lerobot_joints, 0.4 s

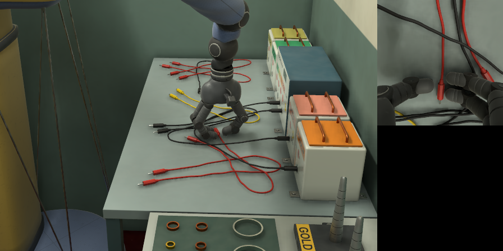R joints 82 51 -118 107 -56 -11 -54, 625 -324 2, -2 7 -100, -96 -28 0, 18, tips 0 -21 158, 15 19 159, -15 20 160. Torso joints 890. Base. Camera 604 -1704 682, -4 90 -43, 100 5 0
{"j1.pos": 82.3, "j2.pos": 51.4, "j3.pos": -118.3, "j4.pos": 107.1, "j5.pos": -55.9, "j6.pos": -11.2, "j7.pos": -54.0, "grip.pos": 12, "thumb_x.pos": 0.0, "thumb_y.pos": -21.1, "thumb_z.pos": 158.5, "index_x.pos": 15.2, "index_y.pos": 18.9, "index_z.pos": 159.0, "middle_x.pos": -15.2, "middle_y.pos": 19.8, "middle_z.pos": 159.9, "t1.pos": 889.7, "forward.pos": 0.0, "left.pos": 0.0, "turn_left.pos": 0.0}

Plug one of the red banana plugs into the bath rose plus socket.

{"j1.pos": 82.2, "j2.pos": 51.4, "j3.pos": -118.3, "j4.pos": 107.1, "j5.pos": -55.6, "j6.pos": -11.3, "j7.pos": -54.1, "grip.pos": 4, "thumb_x.pos": 0.0, "thumb_y.pos": -14.8, "thumb_z.pos": 158.1, "index_x.pos": 15.2, "index_y.pos": 13.3, "index_z.pos": 159.7, "middle_x.pos": -15.2, "middle_y.pos": 11.8, "middle_z.pos": 160.0, "t1.pos": 889.4, "forward.pos": 0.0, "left.pos": 0.0, "turn_left.pos": 0.0}
